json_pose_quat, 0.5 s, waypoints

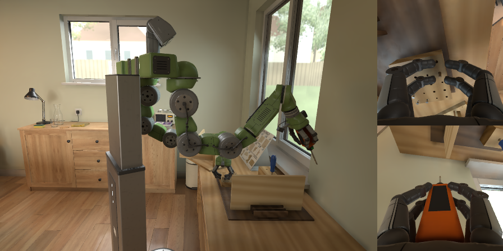R 589 -420 1102, 53 -19 -83, 34 94 1, 29, tips 19 -22 145, 18 23 144, -18 26 146, -18 -25 146. L 462 -11 781, 2 2 -100, -72 69 0, 15, tips 18 15 130, 18 -16 131, -18 -16 131, -18 16 130. Base. Camera -334 -966 1362, 49 85 -20, 87 -50 1
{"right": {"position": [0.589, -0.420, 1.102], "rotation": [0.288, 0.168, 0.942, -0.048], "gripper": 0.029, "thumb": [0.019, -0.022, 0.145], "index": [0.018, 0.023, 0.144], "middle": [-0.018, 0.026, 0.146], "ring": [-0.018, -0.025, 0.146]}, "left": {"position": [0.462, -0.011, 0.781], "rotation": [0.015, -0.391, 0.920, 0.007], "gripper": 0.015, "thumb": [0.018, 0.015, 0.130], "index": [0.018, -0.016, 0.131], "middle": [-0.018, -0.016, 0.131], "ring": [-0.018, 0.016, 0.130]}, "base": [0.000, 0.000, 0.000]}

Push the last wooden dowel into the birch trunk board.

{"right": {"position": [0.588, -0.419, 1.103], "rotation": [0.285, 0.168, 0.943, -0.048], "gripper": 0.014, "thumb": [0.019, 0.012, 0.126], "index": [0.020, -0.026, 0.109], "middle": [-0.016, -0.024, 0.118], "ring": [-0.016, 0.025, 0.115]}, "left": {"position": [0.462, -0.010, 0.776], "rotation": [0.016, -0.386, 0.922, 0.005], "gripper": 0.012, "thumb": [0.018, 0.012, 0.130], "index": [0.018, -0.013, 0.131], "middle": [-0.018, -0.013, 0.131], "ring": [-0.018, 0.014, 0.130]}, "base": [0.000, -0.001, 0.000]}
